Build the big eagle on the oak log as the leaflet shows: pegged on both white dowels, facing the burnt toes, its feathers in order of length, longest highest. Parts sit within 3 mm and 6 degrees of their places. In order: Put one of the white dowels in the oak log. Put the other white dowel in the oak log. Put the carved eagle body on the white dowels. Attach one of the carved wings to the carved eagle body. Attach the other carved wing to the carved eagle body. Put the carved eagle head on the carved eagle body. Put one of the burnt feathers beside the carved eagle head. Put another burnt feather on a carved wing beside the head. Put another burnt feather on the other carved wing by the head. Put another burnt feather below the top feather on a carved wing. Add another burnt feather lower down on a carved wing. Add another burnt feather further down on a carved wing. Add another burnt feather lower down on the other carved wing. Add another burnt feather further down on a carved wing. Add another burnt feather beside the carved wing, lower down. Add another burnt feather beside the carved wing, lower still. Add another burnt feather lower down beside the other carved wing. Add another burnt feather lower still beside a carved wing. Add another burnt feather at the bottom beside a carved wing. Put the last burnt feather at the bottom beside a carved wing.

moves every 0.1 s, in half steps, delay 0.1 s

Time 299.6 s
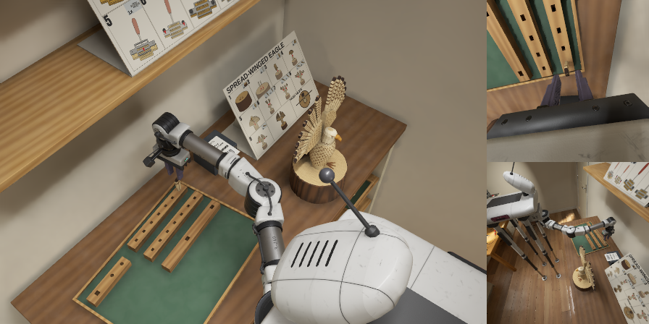C551 R442812491500600501415499552028e510762432

R500500500
hold
R500502500
R502518499
R502536499500502500500
R503548501
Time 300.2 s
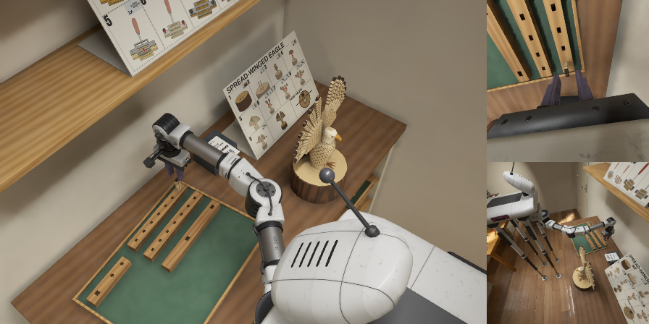C551 R442815491500600501415499552028e511764432

R501548502
R500542500
R500528500
R500514500
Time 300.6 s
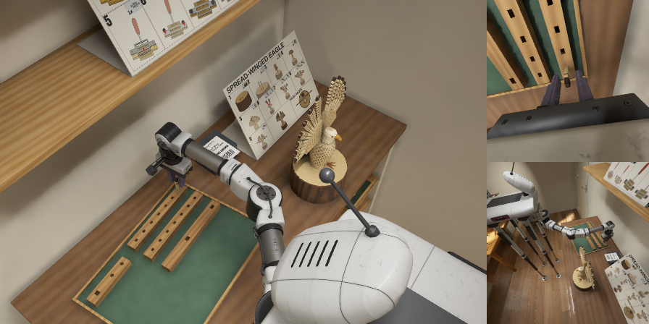C551 R442824491500600501415499553028e511768431

hold
hold
hold
R500500500500500500472
hold
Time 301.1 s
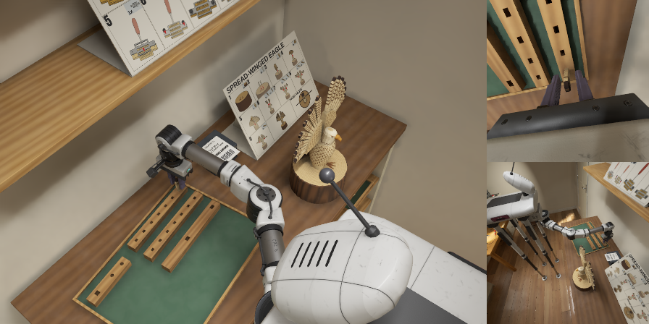C551 R442825491500600501415499553027e511768431

hold
hold
hold
hold
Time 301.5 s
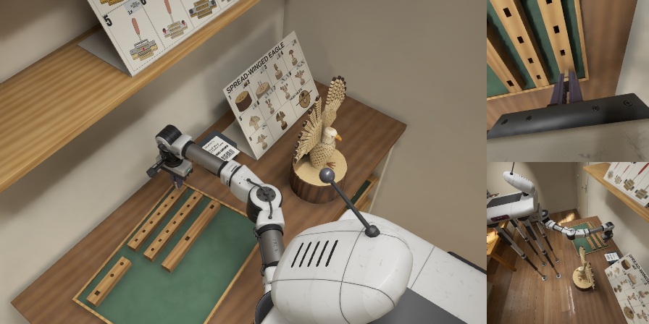C551 R442825491500600501415499553006e511768431

R500494500
R500484500
R501470497
R503454492
R509444478
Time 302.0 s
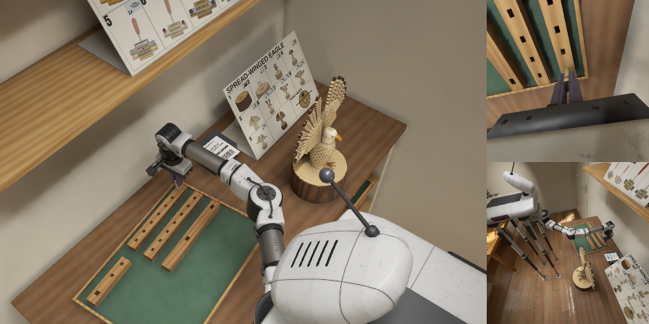C551 R442821491500600501415499553006e512765432

R522440454
R536442427e576490501
R545438403e593490496
R550436387499502498500e598462487
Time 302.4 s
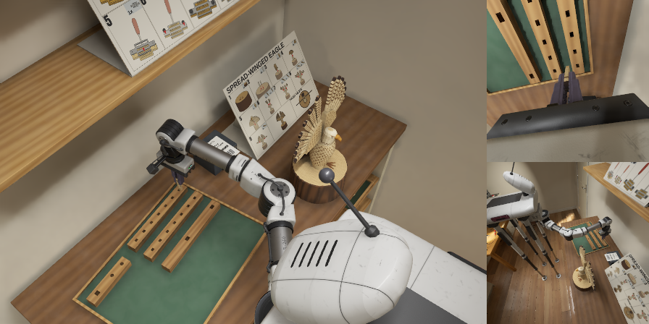C551 R449807476499600502415498553006e527762431

R554434381e599438480
R555438379e589430473
R553432379e583436469
R555436379496502500500e577430461
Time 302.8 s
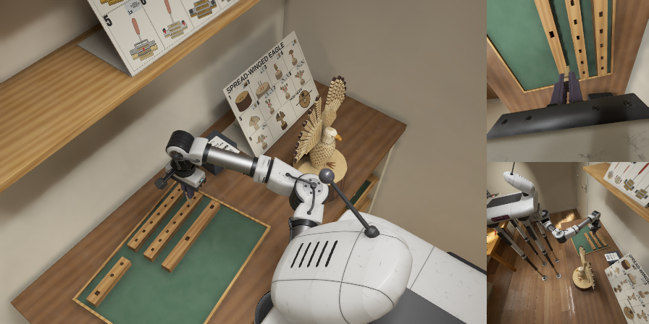C551 R460793452499600502416498554006e546749426

R553436379e572432457
R552436378e565444456
R552436378e560460458
R553438379497502499500e553462457
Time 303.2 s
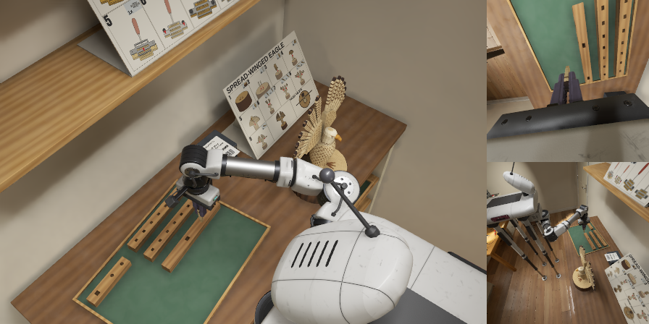C551 R471780427498600501416498555006e560737417

R553438379e550464456
R554438377e546468456
R552438376e541468456
R549442375497502499500e533468458
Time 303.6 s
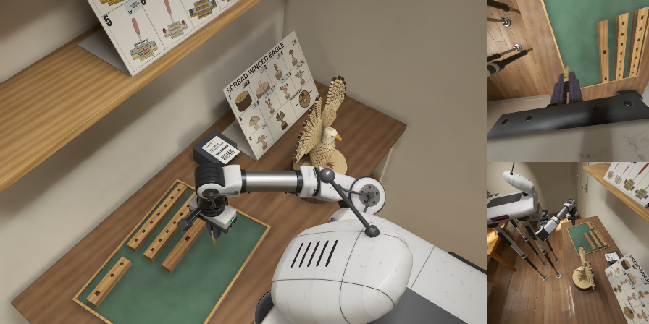C551 R480768405498600501417498556006e570730408

R546446378
R540452388
R532460405496500497500e506480484
R526468425498502496500e493492503
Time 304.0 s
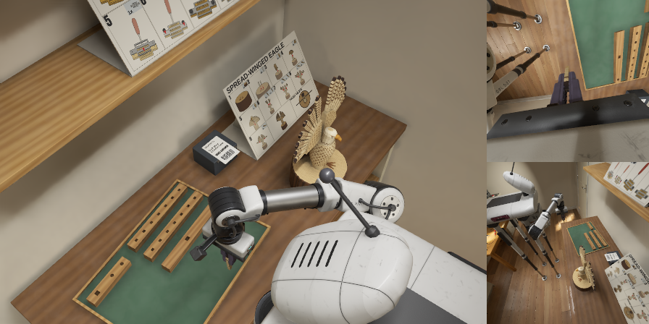C551 R489758381499600501418498557006e574723401

R520476444e484502517
R514484460e484506518
R508488474
R504492485
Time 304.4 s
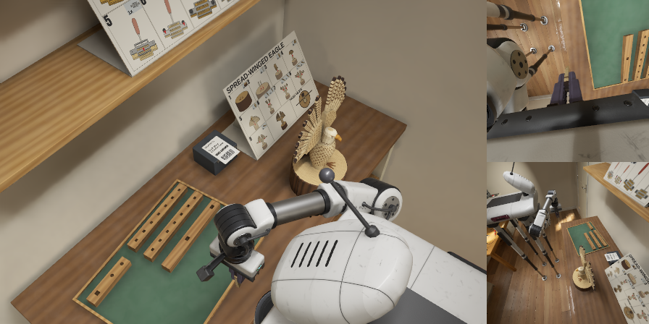C551 R493753370500600500418500557006e572724403

hold
hold
R500500500
hold
Re494508510
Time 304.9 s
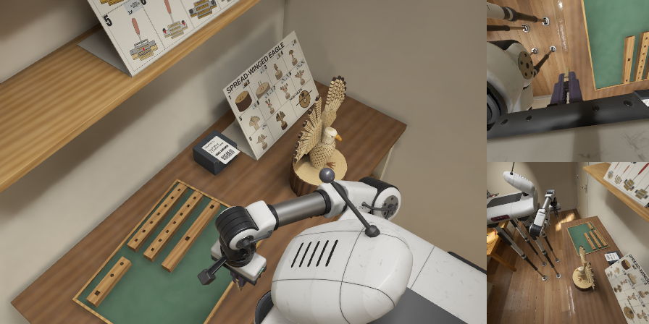C551 R494753369500600500418500557006e572723403

Re480518527
Re469528541
Re470526539
hold
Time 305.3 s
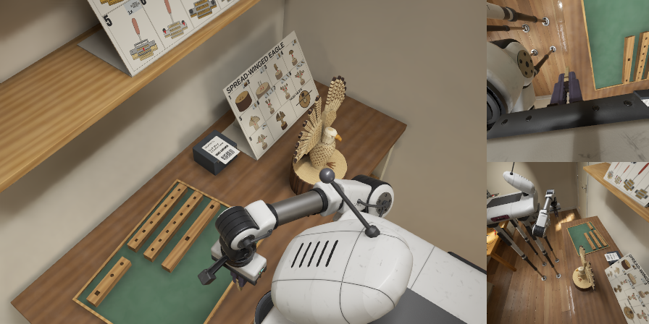C551 R494753369500600500418500557006e567728409

hold
hold
B500499500
B500496500
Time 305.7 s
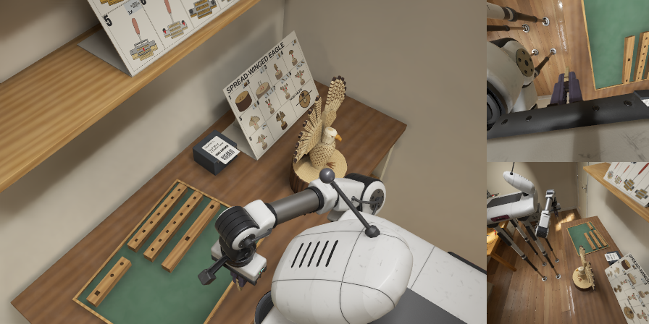C551 R494753369500600500418500557006e566728410

B500492500
B500489500
B500485500
B500482500
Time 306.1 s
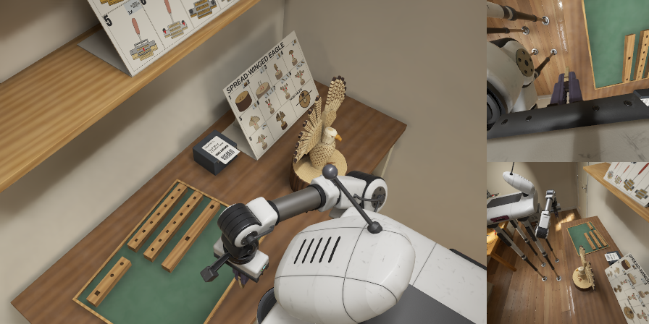C551 R496753371500600500418500557006e569728413

B500479500
B500476500
B500473501
B500470501
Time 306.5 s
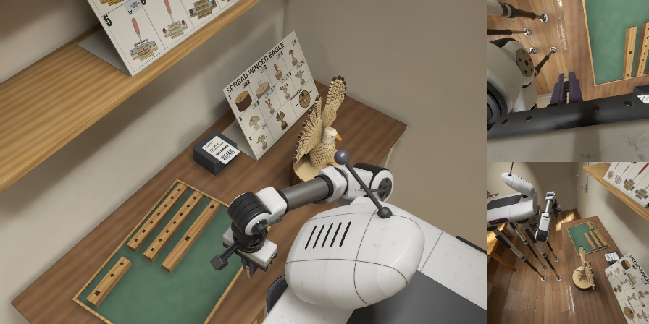C551 R501753378500600500418500557006e575728421

B500467500
B500465500
B500462500
B499460500
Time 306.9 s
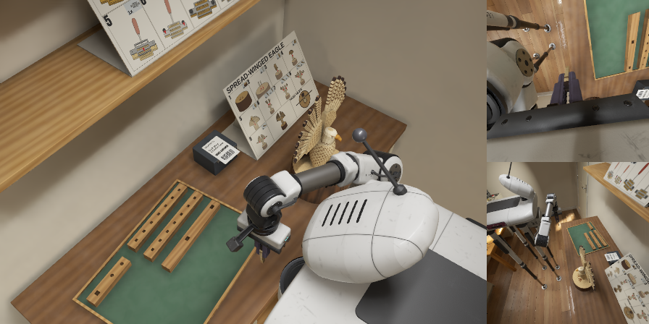C551 R510753389500600500418500557006e583728433

B499459500
B500458501
B500456501
B500454500
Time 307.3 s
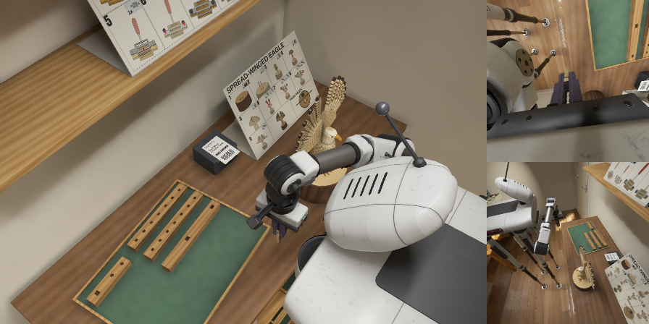C551 R521753403500600500418500557006e594728446

B500453500
B500453500
B500453501
B500453501
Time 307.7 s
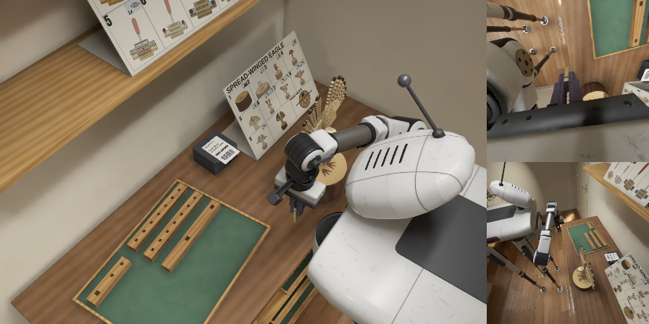C551 R533753418500600500418500557006e606728462

B500453500
B500454500
B500454500
B500455501
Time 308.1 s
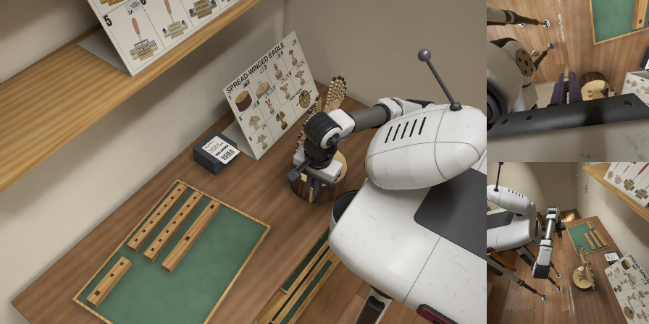C551 R544753434500600500418500557006e618728477

B499456500
B499458500
B500460500
B500462501
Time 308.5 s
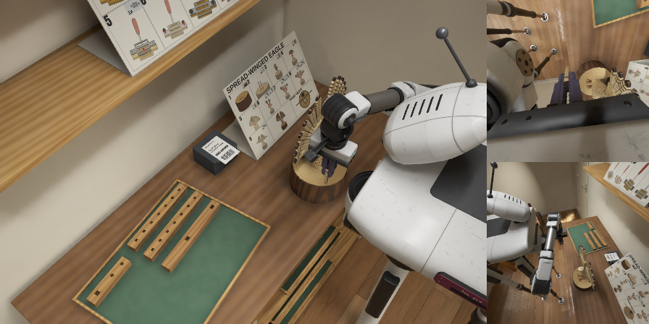C551 R557753449500600500418500557006e629728491

R498500501 B500464501
B500466500
B500469500
B500472500
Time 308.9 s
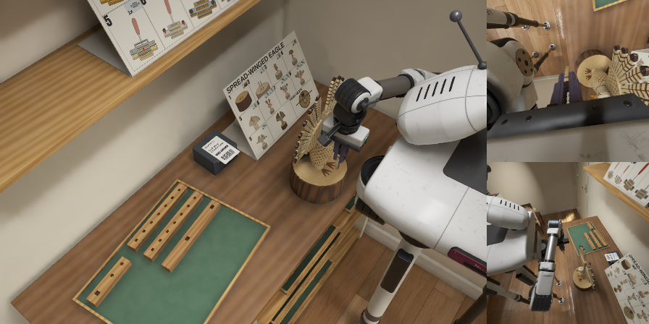C551 R565753459500600500418500557006e638728502

B500475500
B500477500
B500480500
B500484500
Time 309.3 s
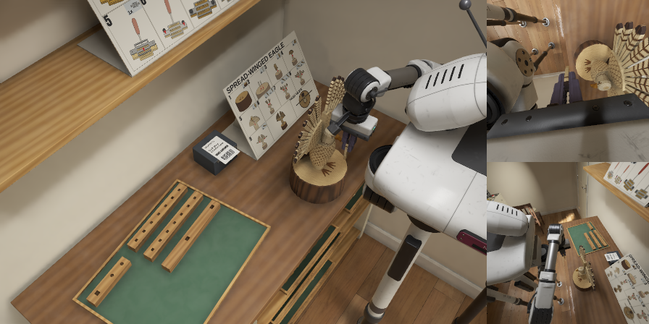C551 R571753468500600500418500557006e643728510

B500488500
B500491501
B500495500
hold
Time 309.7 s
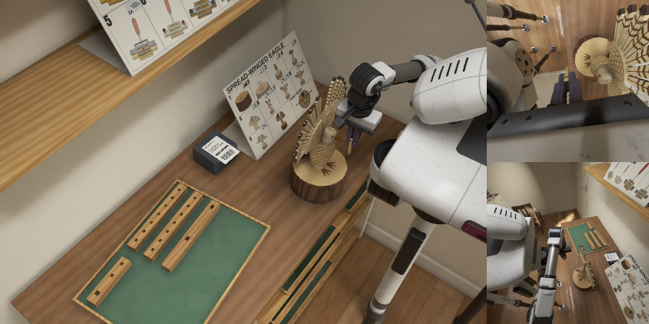C551 R574753471500600500418500557006e646728513

hold
hold
hold
R502500504
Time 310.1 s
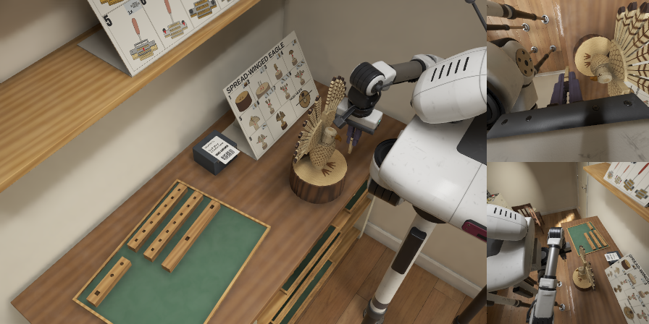C551 R574753471500600500418500557006e646728513

R505500515493500503500e524516491
R508498531486500509500e550532479
R518494556477500513500e575548462
R524492575469498519500e585556446
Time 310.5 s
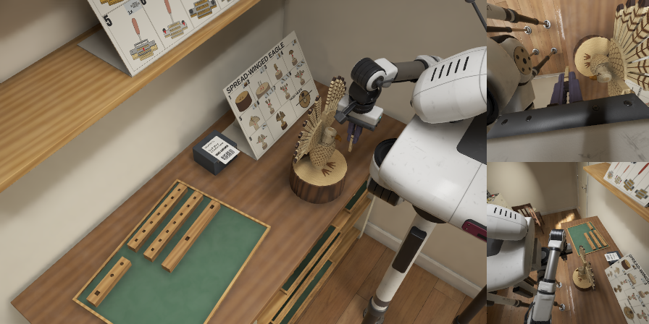C551 R576752478495599490418501557006e655734509

R529490595460498523500e586554435
R533494611456498528500e572538433
R533506620453500531500e555528443
R531524620454502533500e534514460
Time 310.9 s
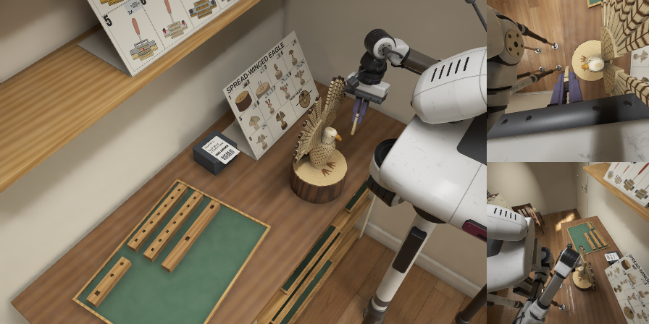C551 R581751497479591464417503555006e670743497

R528548615456502532500e519520480
R526566610456504530500e502550513
R522576602458502529500e487582537
R512578596459502526500e475566545
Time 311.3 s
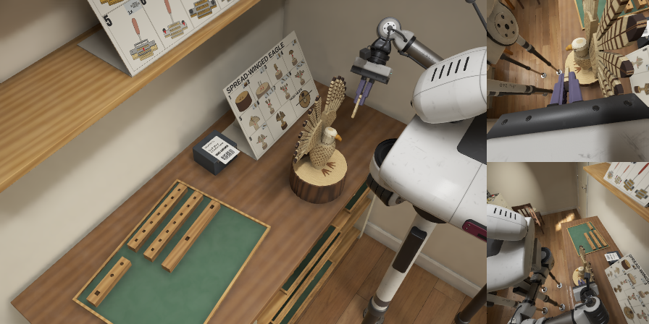C551 R588764523458564436417502556006e671754498

R495564587461502525500e464556550
R474544576462502527500e455552555
R459526562466502525500e447556556
R452512547470502521500
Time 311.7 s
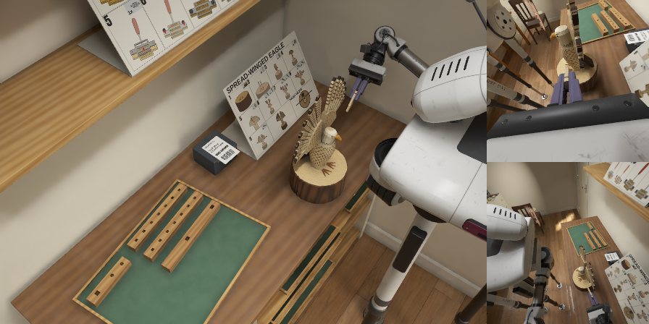C551 R585774537449539424418502557006e663765508

R455504521479500517500
R462506500485500511500
R472504489
R483502488
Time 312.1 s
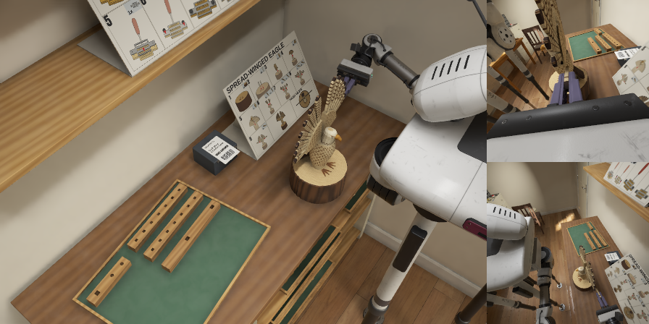C551 R577775541445523420418502557006e658771512

R494500492
R498500496
hold
hold
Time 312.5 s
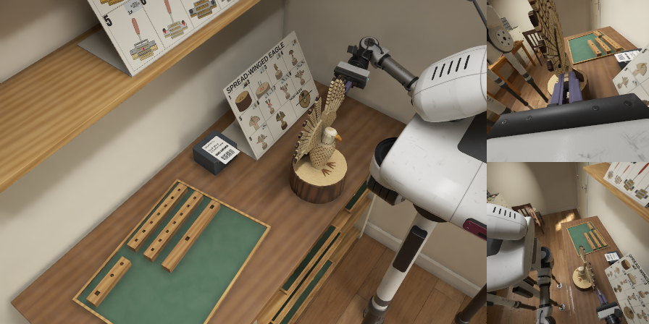C551 R575775540445523420418502557006e658772512

R507502486500502500500
R514502473501504502500
R518502472501506502500
R512502479
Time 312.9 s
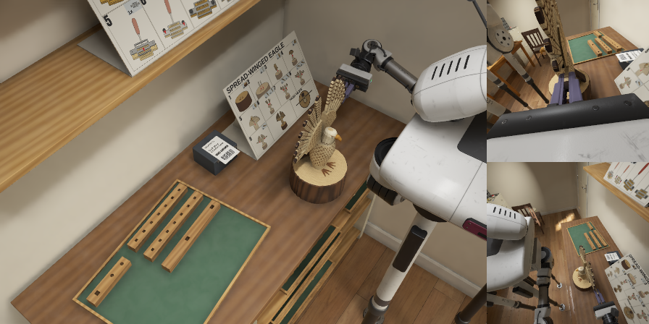C551 R578776535442522422420501559006e662773508

R507502488
hold
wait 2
R498500501
R496502497
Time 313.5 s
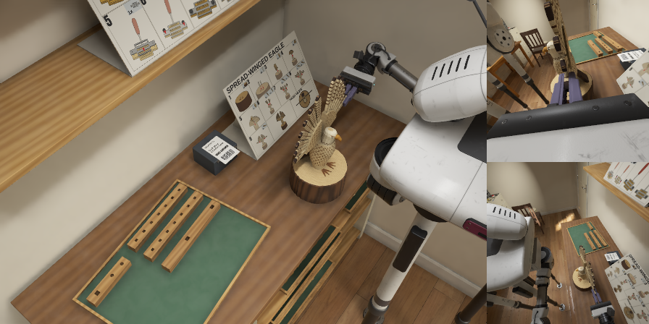C551 R578776534442522421419501559006e664773506

R496502495
R497502495
R497502495
R496502495
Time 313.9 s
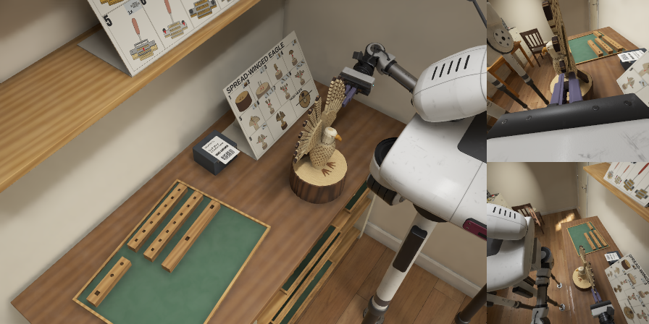C551 R578776533442522421419501559006e664774506

R496500495
R496500495
R497502495
R497502493
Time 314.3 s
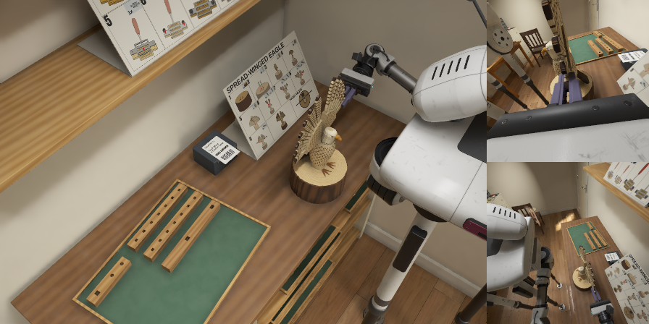C551 R577776532442522421419501559006e664774506

R495502494
R495502494
R495502494
R495502494502502499500
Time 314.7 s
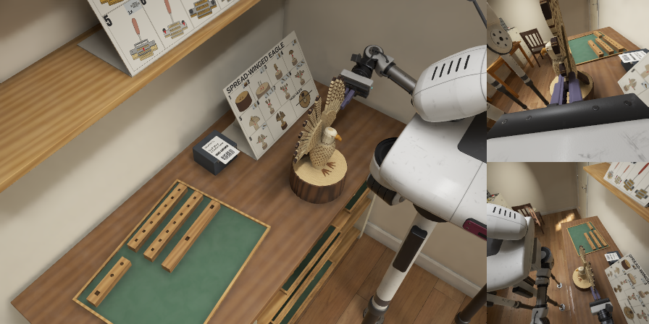C551 R576777531442522421419501559006e664774505

R495502494
R495502494
R495504494
R496502495
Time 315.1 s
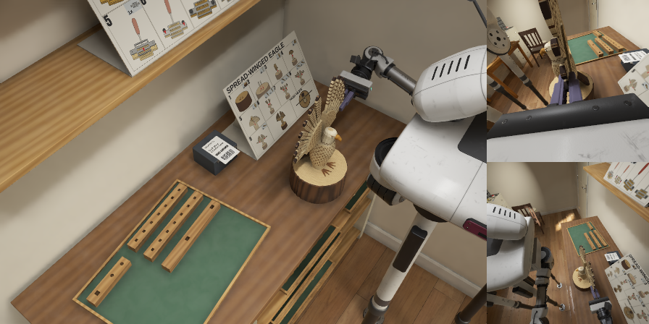C551 R575777529442523422420500560006e665774505

R500500500
hold
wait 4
R499502498
hold
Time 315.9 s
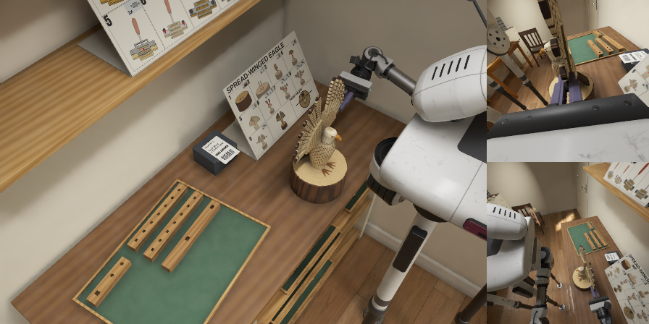C551 R575777529442523422420500560006e665774505

hold
R496502497
hold
hold
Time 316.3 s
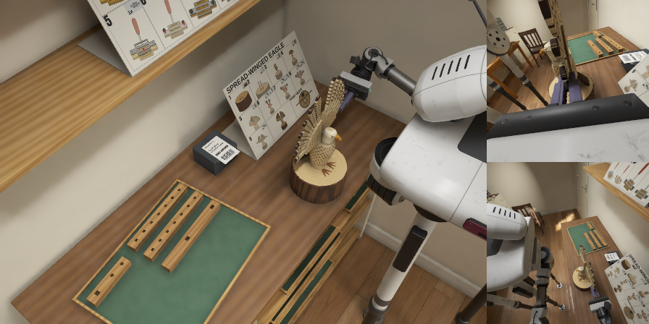C551 R575777529442523422420500560006e665775505

hold
R498502496
hold
hold
hold
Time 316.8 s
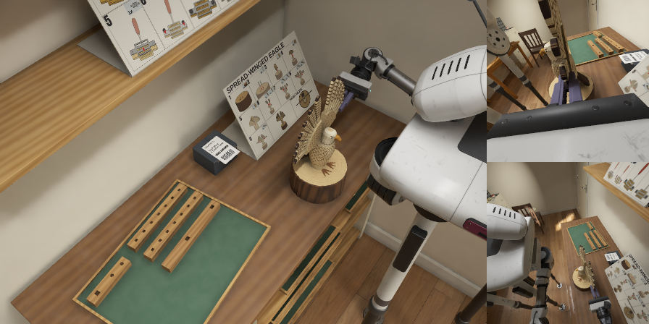C551 R575777529442522422420500560006e665775504

R500500500500500500500
hold
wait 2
R500500500500500500540
R500500500500500500540
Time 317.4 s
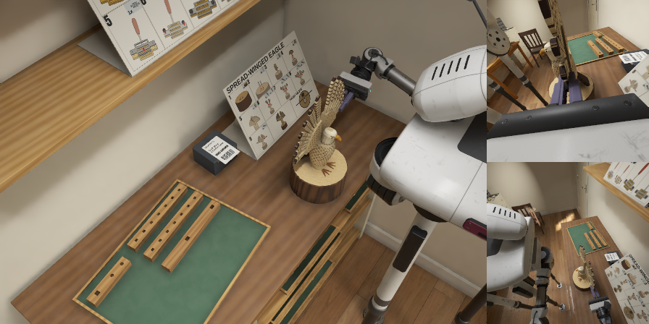C551 R575777529442522422420500560006e665775504

R500500500500500500540
R500500500500500500540
R500500500500500500540
R500500500500500500540
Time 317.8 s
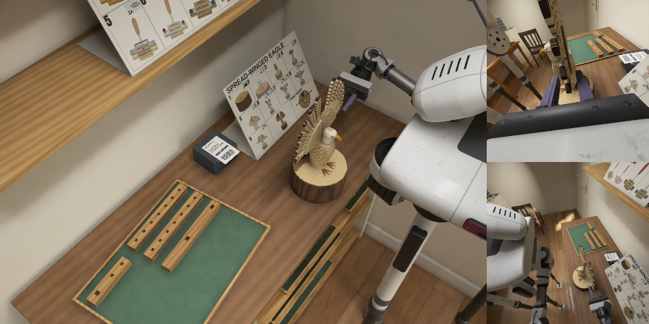C551 R575777529442522422420500560045e665775504

R500500500500500500540
R500500500500500500540
R500500500500500500540
R500500500500500500540
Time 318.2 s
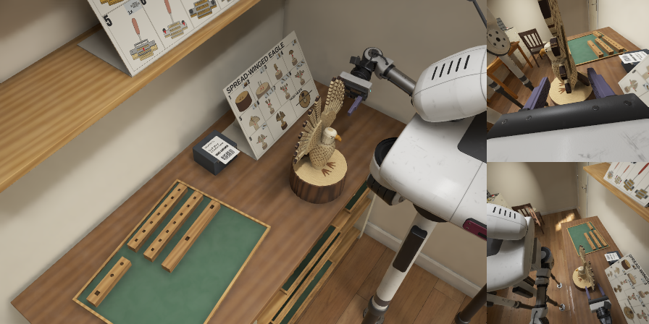C551 R575777529442522422420500560085e665775504

hold
hold
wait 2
R501504502502500499500
R505512506505500496500
